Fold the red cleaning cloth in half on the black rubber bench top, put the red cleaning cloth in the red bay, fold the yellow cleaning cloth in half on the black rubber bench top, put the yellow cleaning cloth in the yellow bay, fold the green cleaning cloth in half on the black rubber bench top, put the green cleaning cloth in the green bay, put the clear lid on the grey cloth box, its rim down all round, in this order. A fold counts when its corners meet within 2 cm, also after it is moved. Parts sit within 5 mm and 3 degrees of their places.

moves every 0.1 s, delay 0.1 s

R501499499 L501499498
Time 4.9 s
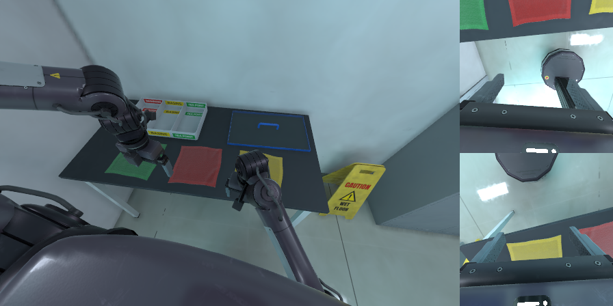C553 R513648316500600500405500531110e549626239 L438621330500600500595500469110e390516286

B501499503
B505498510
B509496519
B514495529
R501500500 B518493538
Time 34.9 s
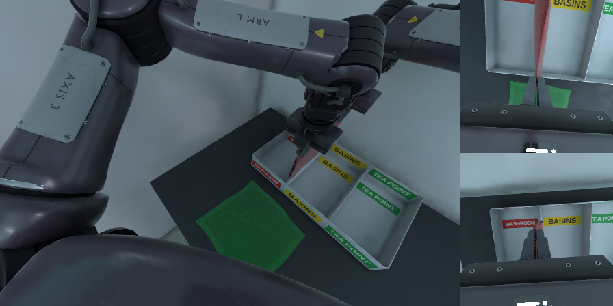C553 R590598365518597516567500426003e588518279 L550599329513598512567500426002e468517319

B513510495
B508507497
hold
hold
hold
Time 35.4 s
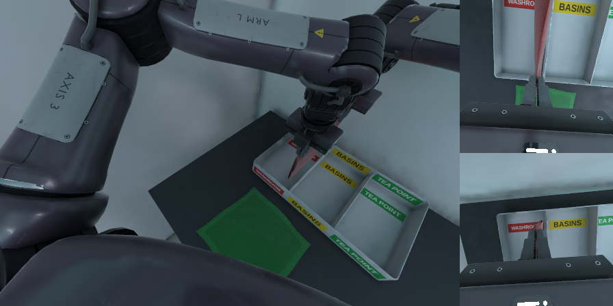C553 R590598365518597517567501426003e588518279 L550598329513598512567500426002e468517320

hold
hold
hold
hold
hold
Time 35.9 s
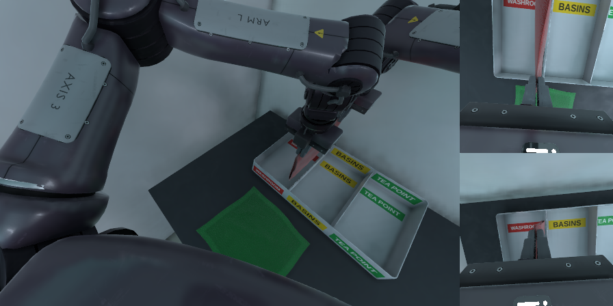C553 R590598365518597517567501426003e588518280 L550599330513599512567500426002e468517320

R499499498
hold
R499499499
hold
hold
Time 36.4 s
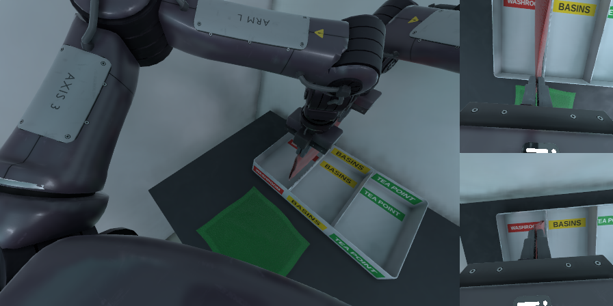C553 R590598366518597517567501426003e588518280 L550598330513598512567500426002e468517320

hold
hold
hold
hold
hold
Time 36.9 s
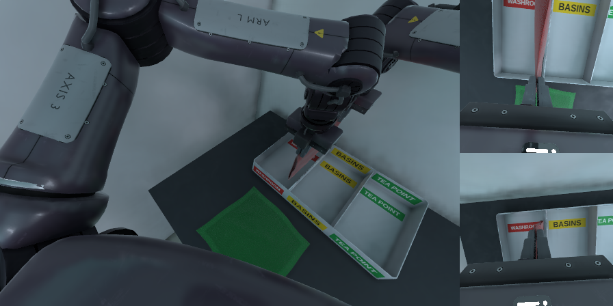C553 R590598365518597517567501426003e588518280 L550598330513598512567500426002e468517320

hold
R501502497 L501502498
R503505496 L503505497
R504512496 L504511496
R505518495 L505518495500501500500
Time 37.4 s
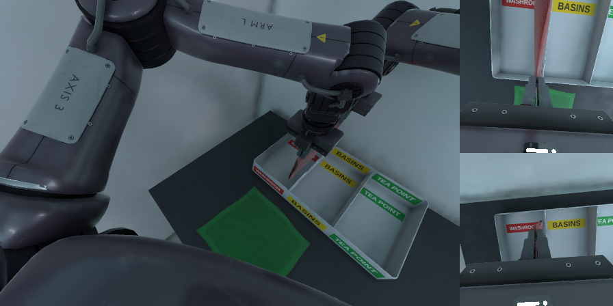C553 R591601365518597517567501426003e590519280 L552601329513599512567500426002e470519320

R504525495 L504525496
R502528497e507521507 L501529497
R498528501e504523508 L497528501501500500500
R494527505501500501500 L494527505502500501500
R487526511503500502500 L488526510503500502500
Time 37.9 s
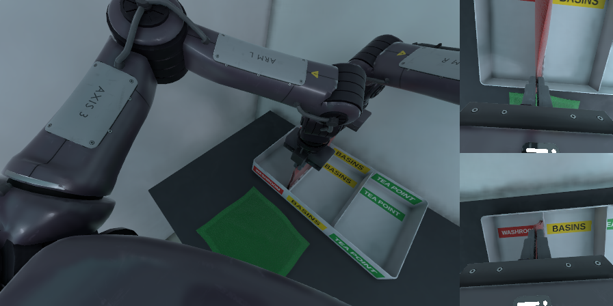C553 R592616365517597517567501426003e593528282 L552617329512598513567502426002e473526323

R482526516505500503500 L483526515503500503500e500510504
R481526519505500504500 L480527520504501504500e499510504
R479527521505500504500 L479528522505501504500e500511504
R479528522506501504500 L478528522505500504500e500513504
R479528521506500505500 L479527521505500504500e502513503
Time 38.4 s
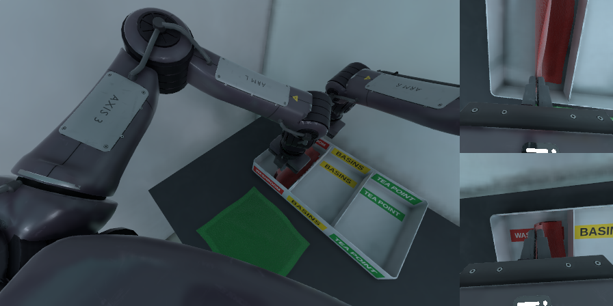C553 R582632376510596525566512426003e588540288 L542632340505598520566512426002e472532325

R481525519506500505500 L481526519506500505500
R484521516505500504513 L483522516506500505513
R487516512504500503500 L487516512504500503500
R491511509504500503500 L490511509503500502500
R494506505 L493506505
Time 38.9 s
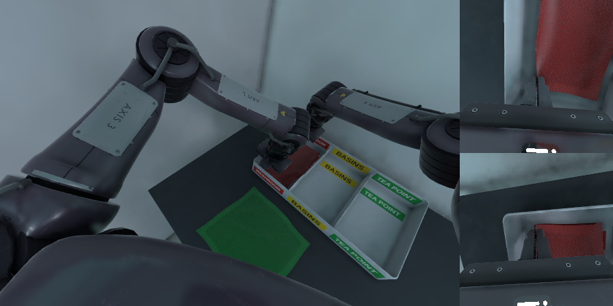C553 R574643384503594533565523428010e583550291 L534644349498596528565523427015e473537326

R497502502 L497502502501500501500
Le500505501
R499500498 L499500499
hold
hold
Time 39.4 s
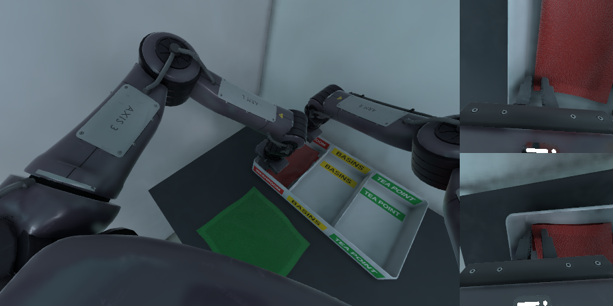C553 R573644385502594534565524428016e582551292 L533645349497596529565524428015e473538326

hold
hold
hold
R500498498 L500499499
hold
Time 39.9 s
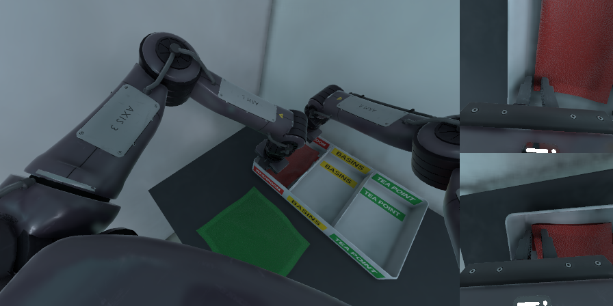C553 R573644385502594534565524428016e583551292 L533645349497596529565524428015e473538326

hold
hold
R500495497 L500495498
R501490496499500499500 L501490497499500499500
R504481493498500498500 L504480494498500497500
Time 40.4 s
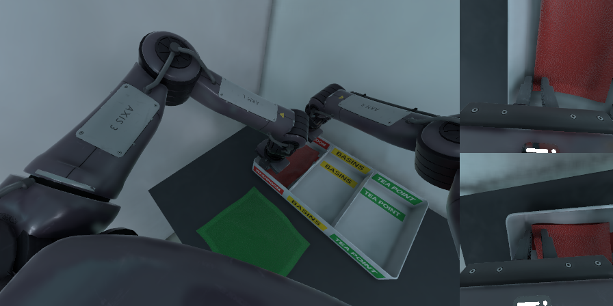C553 R574642385503594533565523428016e583549291 L534643349497596528565523427015e472537326

R506472489496500496500 L506472491497500496500
R510464485494500495500 L509464486495500495500
R511461480493501495524 L510461482493501494524
R507467472492503497500 L503467478493503495500e483485500
R499476464491505500500 L494476474494505496500e478487501
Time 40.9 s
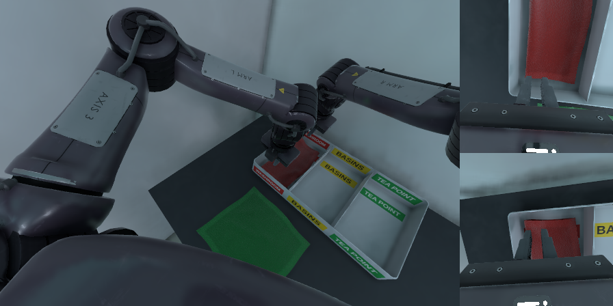C553 R578625376510597522565511425016e585537289 L538625341507598519565510424015e464529326

R490488457490508503500e509485491 L481487471495508496500e470492503
R482497451490510506500 L471496468496511497500
R478501450491511507500 L467500469497511498500
R479501454491511506500 L469500471498510499500
R485501464493508505500 L477500477498508499500
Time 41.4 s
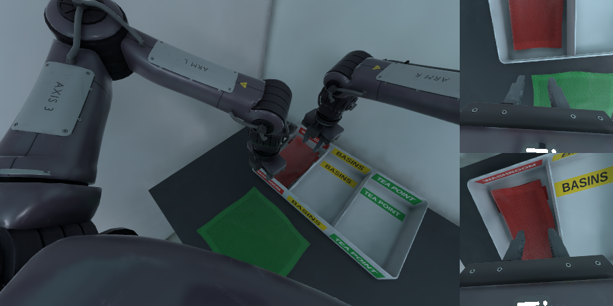C553 R570622351504600504550502413040e595531282 L524622325515598510550502413039e446527328

R490501476495505504500 L485500485498506499500
R495501488 L492500493
R498501496499501501500
R499500499
L500500499
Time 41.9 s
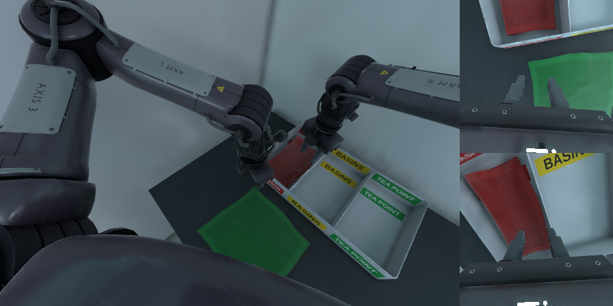C553 R568623345500600500545500411040e598532280 L520622321516598508545500411039e441527327

hold
hold
B500500498
B500498493
B500496486
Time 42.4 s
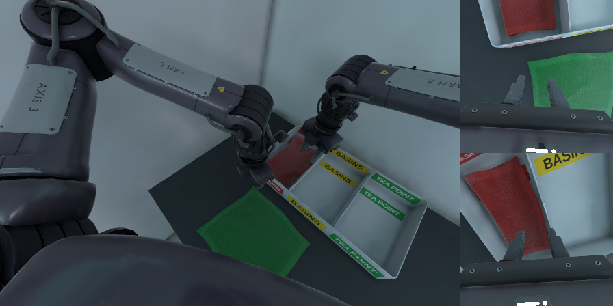C553 R568622345500600500545500411040e598532280 L520622321516598508546500411039e442527327

B499495479
B499494471
B499492464
B499490458
B499488452
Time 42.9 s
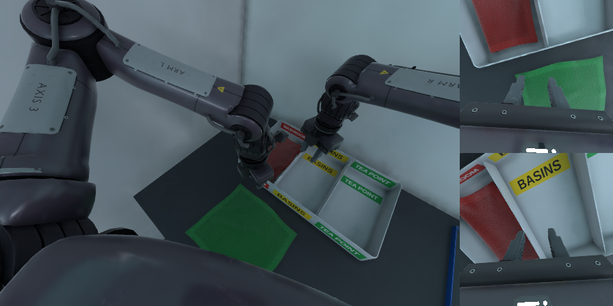C553 R568622345500600500545500411040e598532280 L520622321516598508546500411039e441527327

B499487446
B499486440
B498485436
B498484432
B497483428
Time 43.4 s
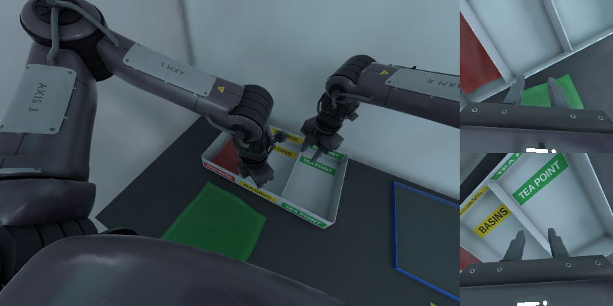C553 R568623345500600500545500411040e598532280 L520622321516598508546500411039e441527327

B497483424
B497482421
B498482420
B498481419
B497481418
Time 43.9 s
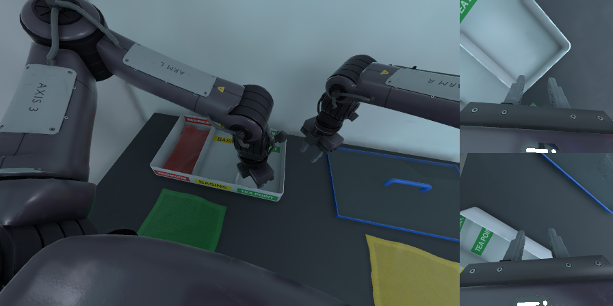C553 R568622345500600500545500411040e598532280 L520622321516598508546500411039e441527327

B497481418
B497481419
B498481420
B498482423
B498483425
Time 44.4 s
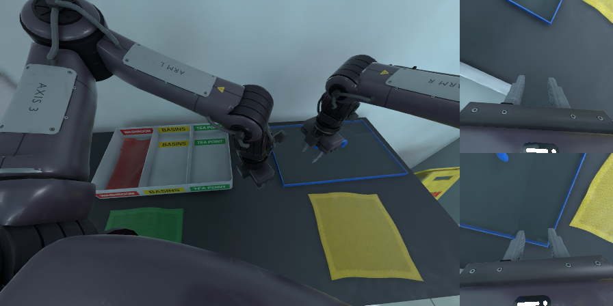C553 R568622345500600500545500411040e598532280 L520622321516598508546500411039e441527327

B497484429
B498485433
B498485437
B498486442
B499488447
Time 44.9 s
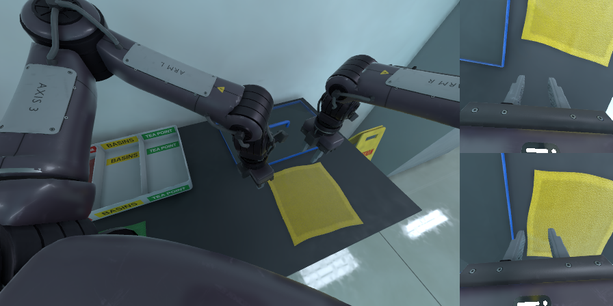C553 R568622345500600500545500411040e598532280 L520622321516598508546500411039e441527327

B499489453
B499491460
B499492466
B500494473
B500495480
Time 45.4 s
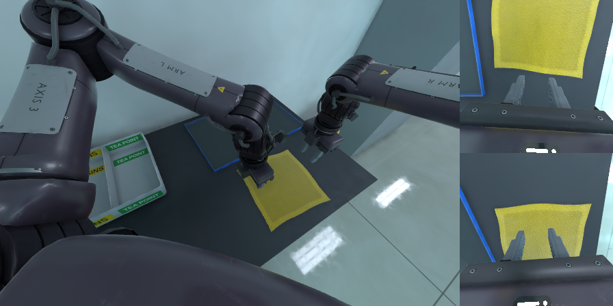C553 R568622345500600500545500411040e598532280 L520622321516598508546500411039e441527328

B500497488
B500499495
hold
hold
R499506499 L498506499
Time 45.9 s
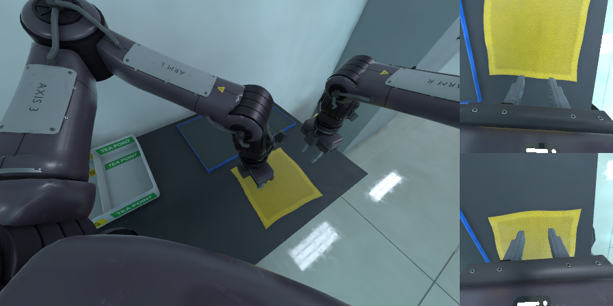C553 R568622345500600500545500411040e598532280 L520622321516598508546500411039e441527328

R500514500 L499514499
R500526501 L499526499
R500534502 L498535499500499500500
R500538501500499500500 L497538498e508521506
R500536500 L498536498e508520505
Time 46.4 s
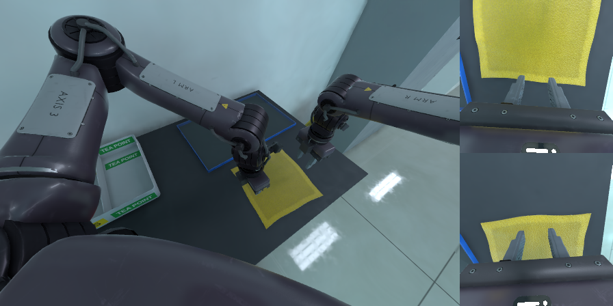C553 R568638346500600499546499411040e597540283 L519637321516598508546500411039e444536330

R499529499 L499529498e507518504
R499521499 L499521499e507513502
R500512498 L499513499
R500506498501500500460 L500506499500500500460
R500502499 L500502499
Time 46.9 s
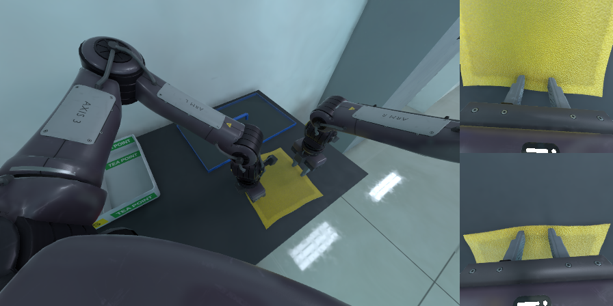C553 R568648346500600500546500411040e596546285 L519648321516598508546500411039e447541331

R500502499 L500503499
hold
hold
hold
hold
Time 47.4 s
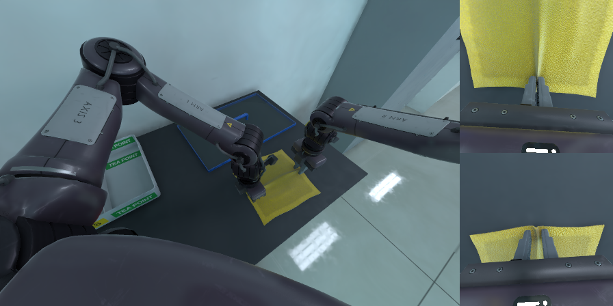C553 R568648347500600500546500411004e596546285 L519648322516598508546500411002e447542332

hold
hold
R501498498 L500499497
R502493496 L501494495
R504483492 L503484491
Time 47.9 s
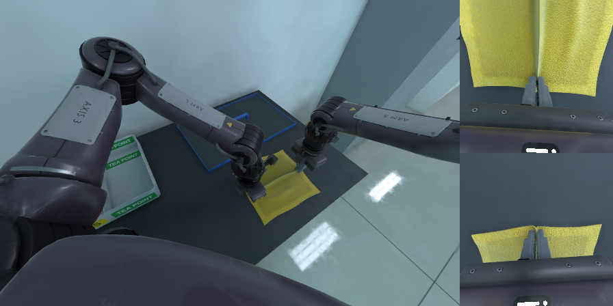C553 R568647346500600500546500411003e597545284 L519647320516598508546500411002e447541331

R506473487 L506473487
R509465482499500499500 L508466482
R511461479e514477483 L510462478e511478495
R512459477e516476479 L511460477500500501500e513476493
R511461477e515479478 L511461478e512479493
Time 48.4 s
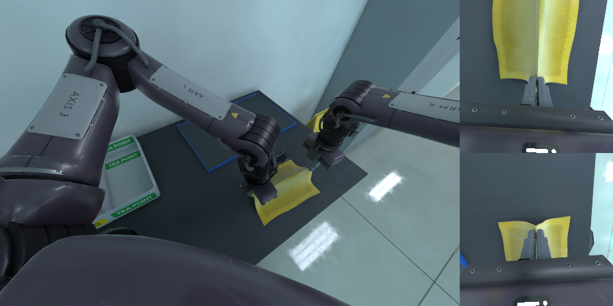C553 R573629337500600500546500411003e606534274 L525629311515598508546500411002e451531329

R509467481e509480482 L508467482e508483494
R505475489e502480488 L504475489
R498489502e493489502 L498490501
R491502514500500500500e487500514 L491503514
R486513525 L485513526
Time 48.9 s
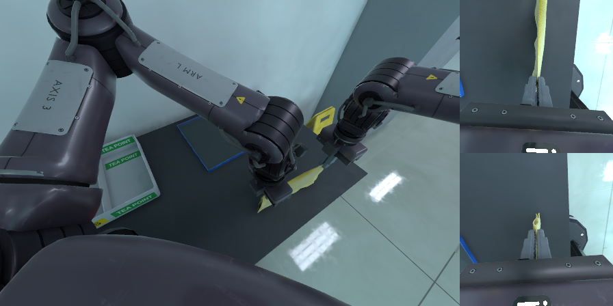C553 R574619335500600500546500411003e606527272 L525619309515599508546500411002e450526328

R483520532 L482520532
R481525533 L482525533
R482527531 L482528531
R484528529 L483529528e486515503
R486529526 L485530526e489515503
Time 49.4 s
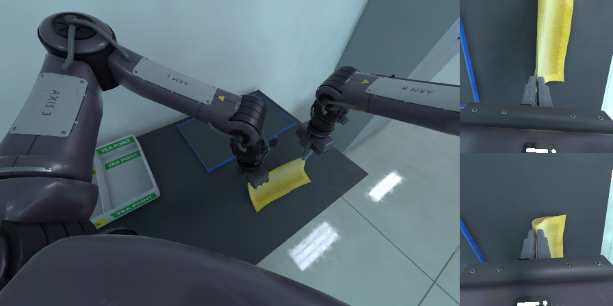C553 R565633352500600499546499411003e590537286 L517633326515599507546500411002e439534329

R487529523 L487529524e491516503
R489526521501500500530 L488526521501500500530e495514502
R491520516 L491519516
R493512512 L493513512
R496505507 L495505507
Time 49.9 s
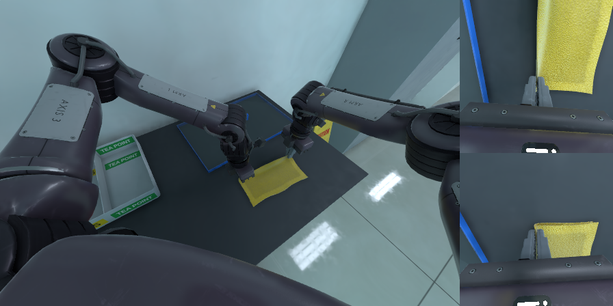C553 R559646363500600499546499411003e576548294 L511646337515598508546500411002e436540330

R498499503 L497499503
R500496500 L500495501500500500500
R500494499 L501494500
R500494498 L500495500
R500496498 L500496499
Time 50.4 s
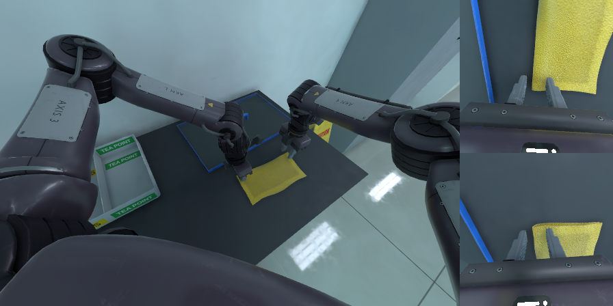C553 R559644364500600500546500411033e574548295 L510644339515599508546500411032e434540330

hold
R500499498
hold
hold
hold
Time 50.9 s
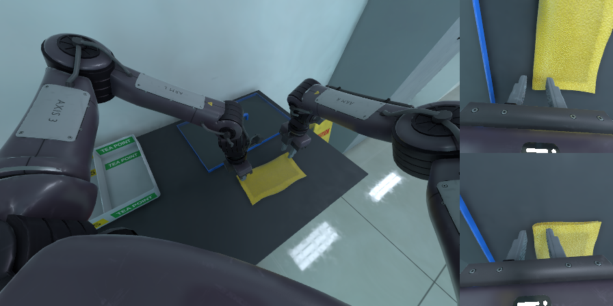C553 R559644364500600500546500411033e574548295 L510644339515599508546500411032e434540330

hold
R502499497 L501499499
L502499499
hold
hold
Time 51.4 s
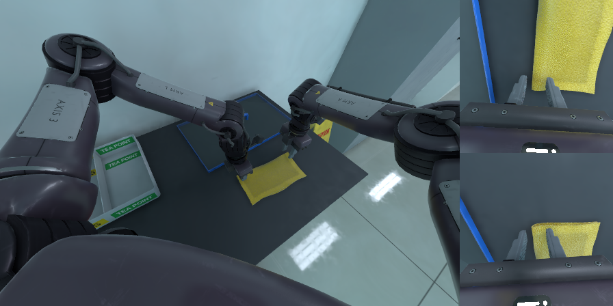C553 R559644364500600500546500411033e574547295 L510644339515599508546500411032e435540330

hold
R499500499 L500500500
R498501501 L500501502
R499503500 L500503503
R499505499 L501505502
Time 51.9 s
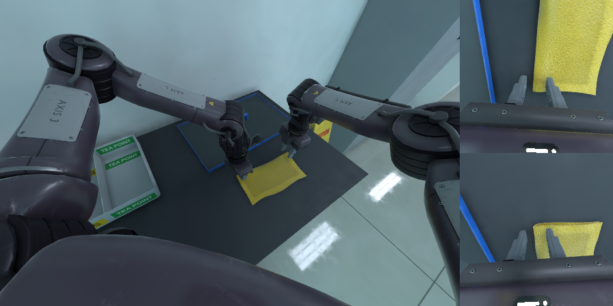C553 R559645365500600500546500411033e573548295 L511645340515599508546500411032e435540330

R500507499 L501506500
R501507498500500500484 L500507498501500500484
R503504494 L501504496
R504500490500500500467 L503501494500500500467
R505499488 L503500493
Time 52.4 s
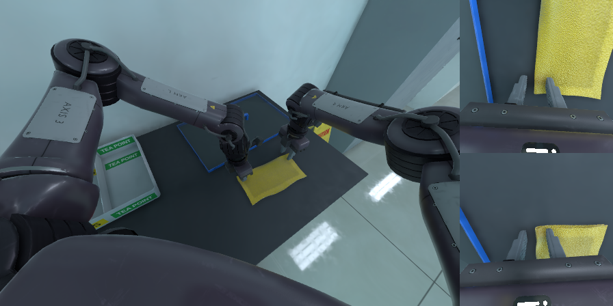C553 R560648363500600500546500411033e575550294 L511647339515598508546500411030e436542330

R505500489 L503500493
R503500494 L502501496
R501500497
hold
hold
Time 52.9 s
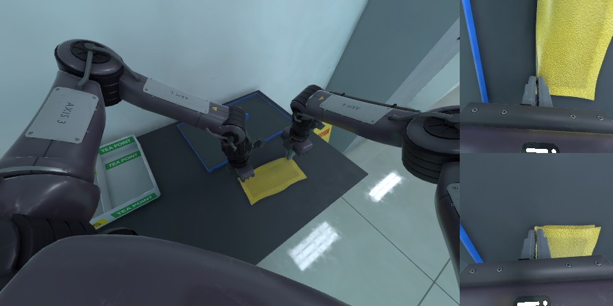C553 R561648361500600500546500411003e578549294 L512647338515598508546500411002e437542331

hold
hold
R500495498 L501496497
R501489497 L502490495e502492499
R502478495 L504478492
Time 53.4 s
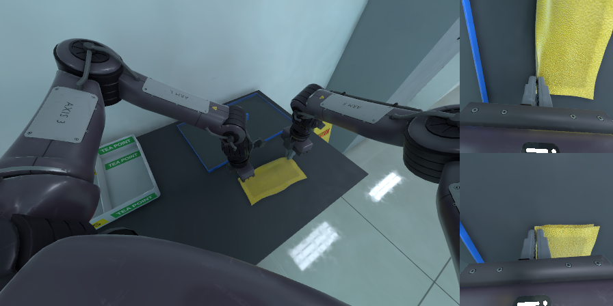C553 R561645361500600499546499411003e579547293 L512645337515598508546500411002e437540330

R503468492 L505467489
R506459488 L506459487
R507454485 L507454485
R507451485 L508451484e502475493
R508450485501500500500e510469485 L509451485e503473492
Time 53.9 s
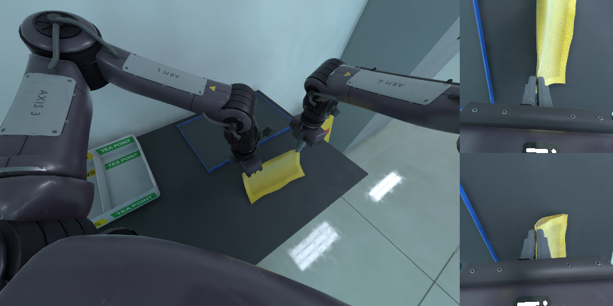C553 R564623355500600500546500411003e588533287 L516623330516598508546500411002e436529327

R510453487501499498500e505467485 L511453487500499500500e506477492
R512458490502497496500e503475488 L515458487500497500500e511481493
R518467499503494495500e502485491 L525468491500494500500e524485496
R526477506504491494500 L536478494499492500500e537489497
R533486513505489493500 L545486496499489500500
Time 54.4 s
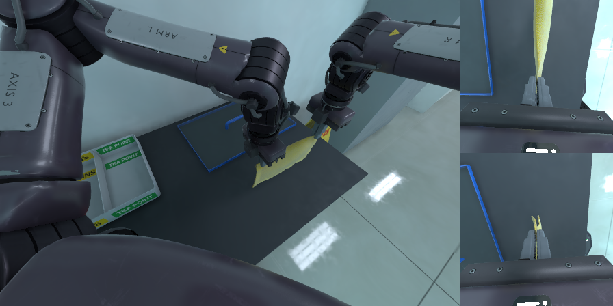C553 R573603354507600505554501416003e591520280 L528603325515599509553500415002e446518324

R536490516505488493500 L550491497500487500500
R535491516505487494500 L549492497501487500500
R531491514505488494500 L544493497501488500500
R523493510504491495500 L533494497501491499500e535499489
R514495506502494497500 L520496498500494499500
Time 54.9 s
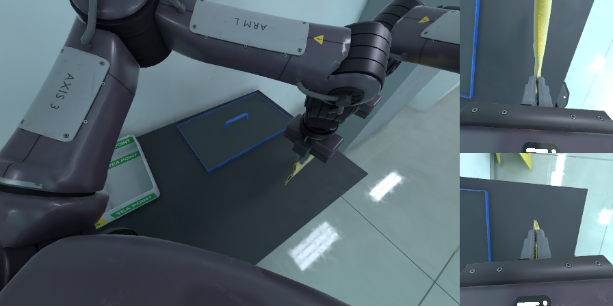C553 R590599362516597516570500429003e591518277 L552599324512599512570500429002e470517319

R505497503 L508497499
R499499501501499499500
hold
hold
hold
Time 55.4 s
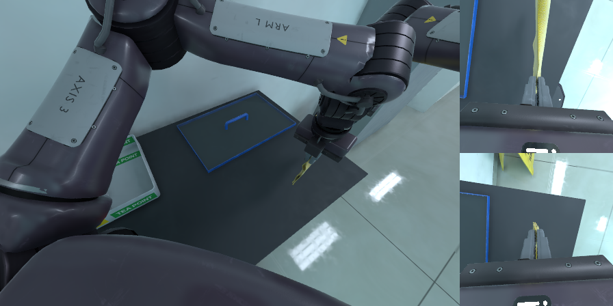C553 R592598363517597518572500431003e592518277 L555598324512599512572500431002e473517318

hold
R498499499
R497499499 L497499500
hold
hold
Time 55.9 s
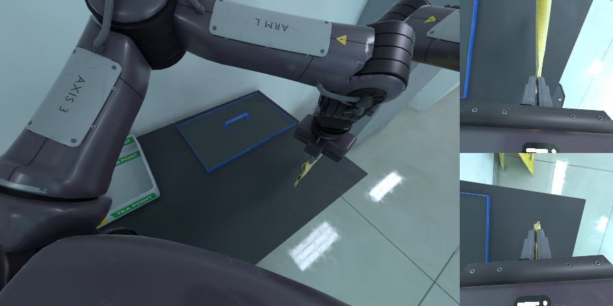C553 R592598363517597518572500431003e592518277 L554598324512599512572500431002e473517318

hold
hold
hold
hold
B500500502
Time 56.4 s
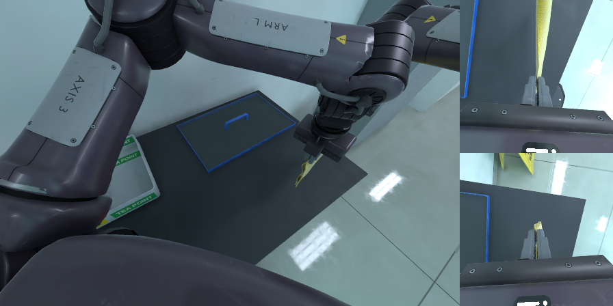C553 R592598363517597518572500431003e592518277 L554598324512599512572500431002e473517318

B500500507
B501501515
B501503524
B501504531
B501504538
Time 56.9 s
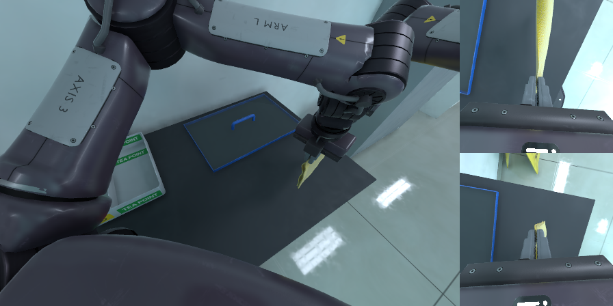C553 R591598363517597518572500431003e591518277 L554598324512599512572500431002e472517319

R498499499 B502504545
B502505551
B502506556
B502506562
B502507567
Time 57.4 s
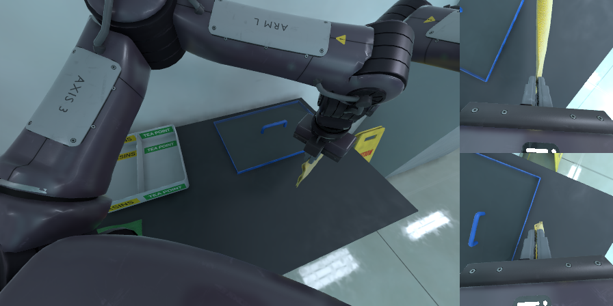C553 R591598363517597518572500431003e592518277 L554598324512599512572500431002e472517318

B502507571
B502508574
B503508577
B503508580
B503508581
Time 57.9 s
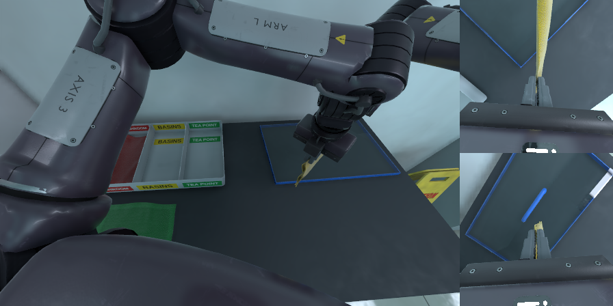C553 R591598363517597518572500431003e592518277 L554598324512599512572500431002e473517318

B502508582
B502509582
B502509581
B503508578
B503507576
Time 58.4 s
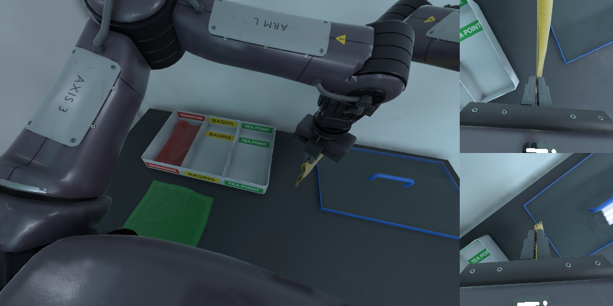C553 R592598363517597518572500431003e592518277 L554598324512599512572500431002e473517318

B502507574
B502507570
B502507565
B502506561
B502506556
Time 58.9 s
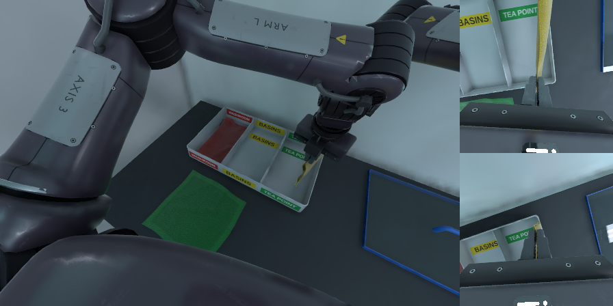C553 R592598363517597518572500431003e592518277 L554598324512599512572500431002e473517318

B502505549
B502504542
B501503536
B501503529
B501503522
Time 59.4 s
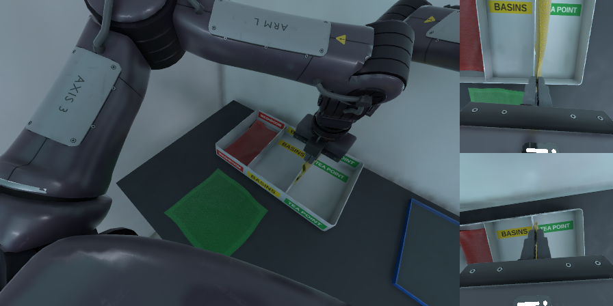C553 R592598363517597518572500431003e592518277 L554598324512599512572500431002e473517318

B501502514
L499500499 B500500506
hold
hold
hold
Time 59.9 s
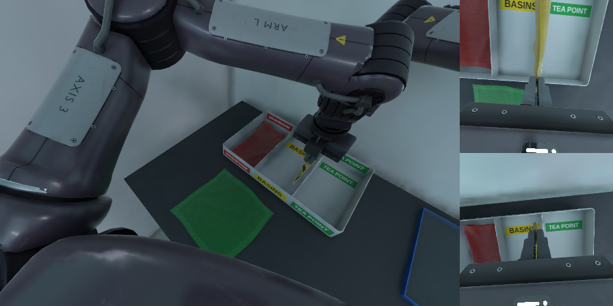C553 R592598363517597518572500431003e592518277 L554598324512599512572500431002e473517318

hold
hold
hold
hold
hold
